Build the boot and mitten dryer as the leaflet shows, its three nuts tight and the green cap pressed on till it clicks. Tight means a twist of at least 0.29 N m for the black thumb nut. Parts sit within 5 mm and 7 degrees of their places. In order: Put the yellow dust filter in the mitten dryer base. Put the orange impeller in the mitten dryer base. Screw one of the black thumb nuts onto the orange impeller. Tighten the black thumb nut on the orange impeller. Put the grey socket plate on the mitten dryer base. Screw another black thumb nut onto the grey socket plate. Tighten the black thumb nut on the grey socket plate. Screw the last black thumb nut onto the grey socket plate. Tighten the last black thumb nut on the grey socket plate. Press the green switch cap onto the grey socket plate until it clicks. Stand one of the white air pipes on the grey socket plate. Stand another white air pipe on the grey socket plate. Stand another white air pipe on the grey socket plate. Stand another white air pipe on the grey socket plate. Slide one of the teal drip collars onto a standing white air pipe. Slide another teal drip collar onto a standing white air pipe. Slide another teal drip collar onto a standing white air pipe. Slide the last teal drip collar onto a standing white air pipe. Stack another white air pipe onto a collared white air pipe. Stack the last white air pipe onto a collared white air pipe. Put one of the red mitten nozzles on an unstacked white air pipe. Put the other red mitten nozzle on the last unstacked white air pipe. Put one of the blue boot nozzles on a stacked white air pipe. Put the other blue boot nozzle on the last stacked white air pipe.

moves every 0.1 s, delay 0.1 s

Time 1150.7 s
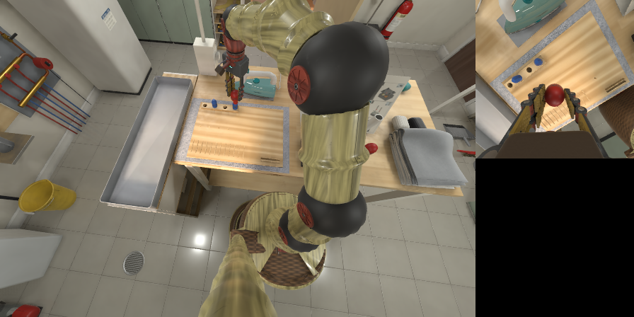C568 R498639387499600500575501434041e530536291

R552492467
R551491467
R551492468
R551492468
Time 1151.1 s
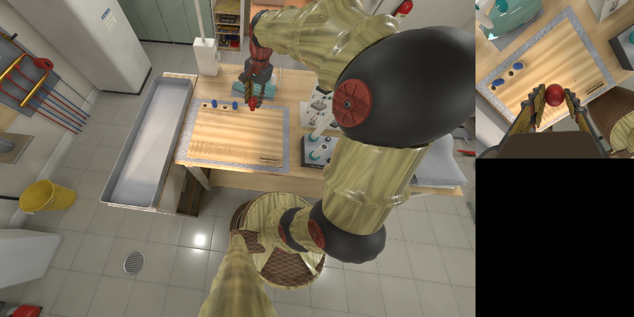C568 R520635373499600501575501434041e540529273

R552492468
R552492467
R552492467
R551492468
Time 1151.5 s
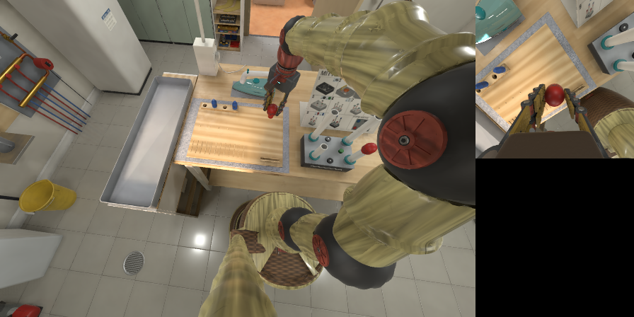C568 R540633360499600500575501434041e545526260

R551492468
R552492468
R552492468
R552493468
